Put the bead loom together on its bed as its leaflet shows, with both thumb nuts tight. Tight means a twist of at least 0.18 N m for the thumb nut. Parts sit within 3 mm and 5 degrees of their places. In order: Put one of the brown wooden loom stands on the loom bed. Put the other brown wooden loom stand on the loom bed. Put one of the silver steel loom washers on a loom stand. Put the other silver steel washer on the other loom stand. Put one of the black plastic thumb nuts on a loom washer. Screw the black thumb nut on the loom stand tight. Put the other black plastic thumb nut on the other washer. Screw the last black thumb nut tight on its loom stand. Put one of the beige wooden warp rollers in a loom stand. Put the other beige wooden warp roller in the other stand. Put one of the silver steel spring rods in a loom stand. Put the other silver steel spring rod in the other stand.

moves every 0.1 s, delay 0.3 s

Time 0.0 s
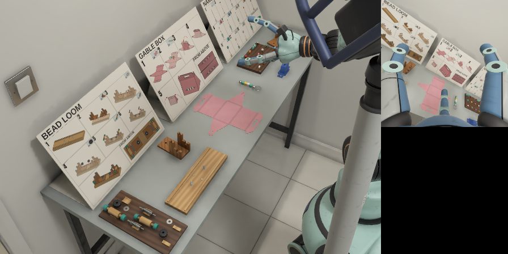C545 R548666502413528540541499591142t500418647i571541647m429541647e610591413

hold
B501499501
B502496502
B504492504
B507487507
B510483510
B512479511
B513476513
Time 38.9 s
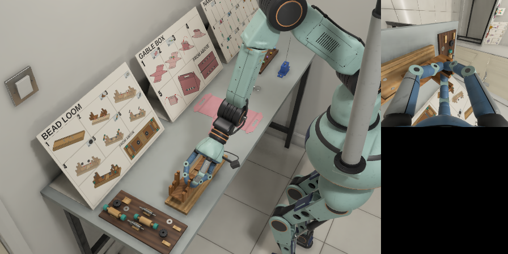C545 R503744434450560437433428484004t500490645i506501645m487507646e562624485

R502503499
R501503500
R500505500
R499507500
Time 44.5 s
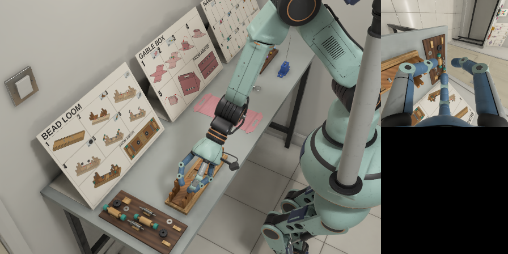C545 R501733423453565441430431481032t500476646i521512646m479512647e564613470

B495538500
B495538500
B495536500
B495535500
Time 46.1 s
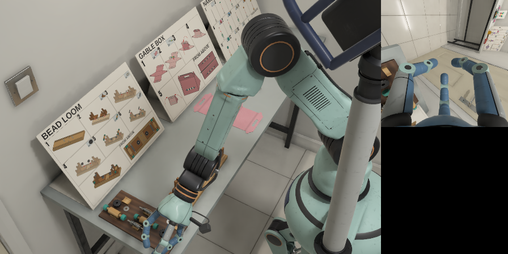C545 R480733373453565441430431481032t500476646i521512646m479512647e543613422

hold
hold
R501504510506500496500t500505500i495497500m505497499
R503508521511499491500t500510500i491495500
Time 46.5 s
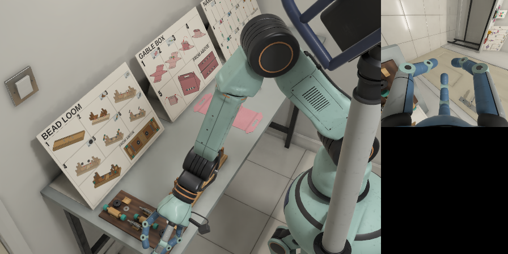C545 R480732373452565441430431481032t500476646i521512646m479512647e543613421

R504509527514499489500t500504500i496498500m505498500
R503510529515499489500t500504500i495498500m504498500
R503510528515499489500t500502500i497499500m504498500
R502510527514499490500i497498499m502499499
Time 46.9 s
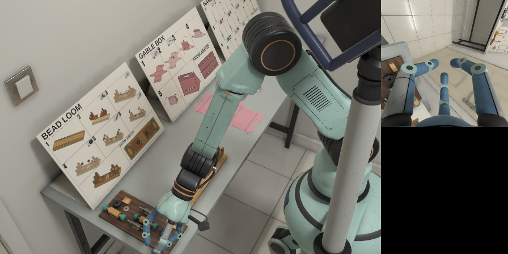C545 R480734377457572446426438475025t500480646i518510647m482510646e544612422

R502510526513499490500t500509496i489493494m510494494
R503510524513500490500t500502499i496497498m504498498
R503510525513500490500t500507497i491495495m509494496
R503511527514499490500t500496502i505503503m496502503
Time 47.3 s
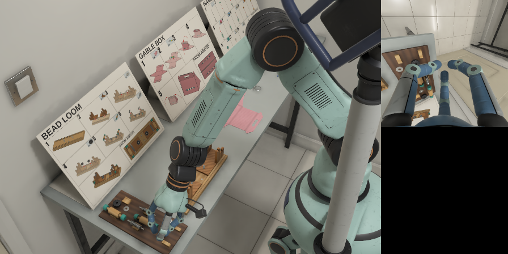C545 R482739390470588462418456463015t500485646i513508647m486508646e545611424

R504512529516499488500t500501500i499500500m500500501
R503514529516499488500t500496502i506504503m495503503
R503517527515499489500i504502502m497502502
R502520518510499492500t500497502
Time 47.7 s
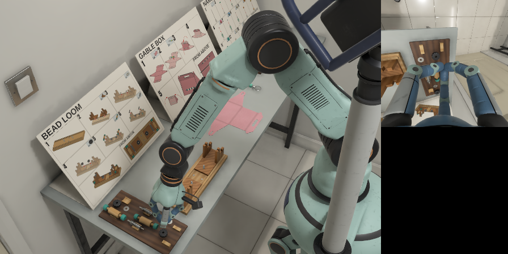C545 R483744402484597479414476455002t500490644i507504643m492504643e543613424

R502521507505500496500
R502514502
R501505500
hold
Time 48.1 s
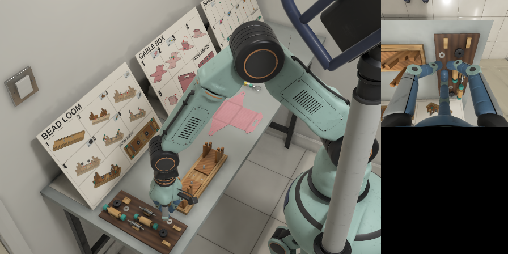C545 R484751413499600498413498452011t500486646i512507646m488507646e536619424

hold
hold
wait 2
R502508500
R503516499500499500500
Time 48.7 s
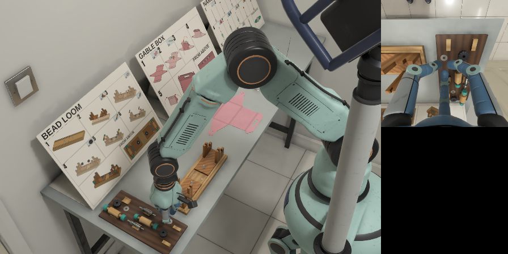C545 R485754413500600500412500452013t500485647i512507646m488507646e534621423

R502517499
R501514500
R501510500
R500507500
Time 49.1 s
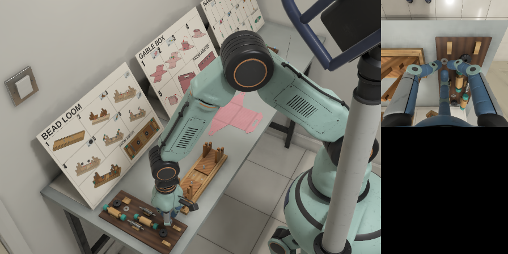C545 R485758413500600500413500451013t500485647i512507646m488507646e532623423

hold
hold
hold
hold
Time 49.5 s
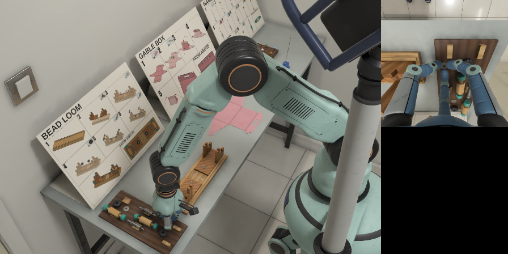C545 R486763413500600500413500451012t500485647i512507646m488507646e530626422

Rt500506500i496498500m504498500
hold
Rt500506500i496498500m504498500
Rt500506500i496498500m504498500
